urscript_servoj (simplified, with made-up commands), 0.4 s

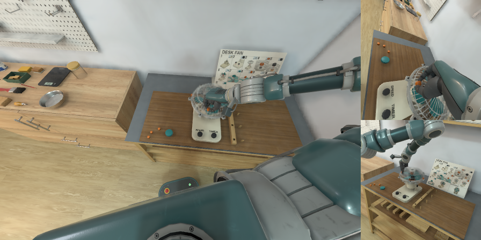R joints -26 116 -5 132 43 -16 53, 411 -233 247, 5 1 -100, 84 55 5, 2, tips 15 35 124, 16 59 125, 6 45 63, -10 43 56, -22 42 50. Torso joints 839. Base. Head -14 60. Camera 117 -21 723, 48 -11 -87, -23 -97 0
servoj([-0.4528, 2.0287, -0.0849, 2.3096, 0.7589, -0.2789, 0.9307])
rq_move(249)
set_thumb([0.015, 0.035, 0.124])
set_index([0.016, 0.059, 0.125])
set_middle([0.006, 0.045, 0.063])
set_ring([-0.010, 0.043, 0.056])
set_little([-0.022, 0.042, 0.050])
set_torso([0.839])
set_base([0.000, 0.000, 0.0000])
set_head([-0.2361, 1.0521])

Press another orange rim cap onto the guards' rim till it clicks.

servoj([-0.7365, 2.0716, 0.1749, 2.2378, 0.7343, -0.2415, 0.9184])
rq_move(255)
set_thumb([0.016, 0.047, 0.120])
set_index([0.018, 0.048, 0.121])
set_little([-0.021, 0.041, 0.051])
